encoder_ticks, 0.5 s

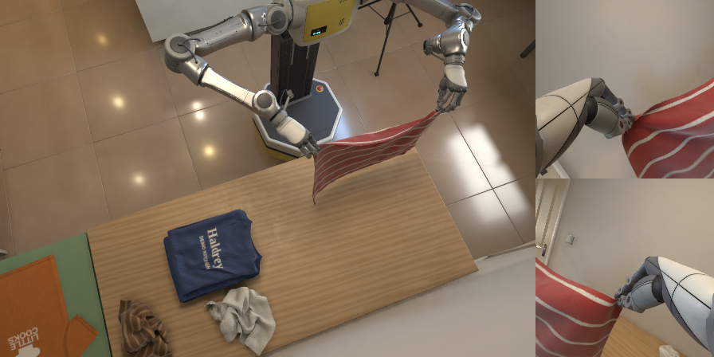R joints 42 100 -47 128 21 -19 95, 622 -323 1237, 49 38 -79, 82 11 56, 0, tips 18 45 135, 27 53 135, 7 52 136, -11 51 132. L joints 47 57 -29 129 38 -60 57, 663 157 1236, 46 -38 -81, -79 25 -56, 0, tips 18 -45 133, 27 -51 135, 5 -54 136, -11 -52 132. Torso joints 772. Base. Camera 1038 -688 2459, -30 14 -94, 41 91 0
2528,3189,1508,3499,2290,1836,3124,0,18,45,135,27,53,135,7,52,136,-11,51,132,2580,2699,1716,3514,2475,1370,2694,0,18,-45,133,27,-51,135,5,-54,136,-11,-52,132,772,0,0,2048

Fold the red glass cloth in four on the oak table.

2491,3238,1527,3542,2261,1822,3168,0,20,69,125,22,40,130,6,45,132,-11,52,131,2571,2720,1718,3565,2467,1323,2718,0,19,-62,126,22,-40,130,6,-48,132,-11,-52,132,772,0,0,2048
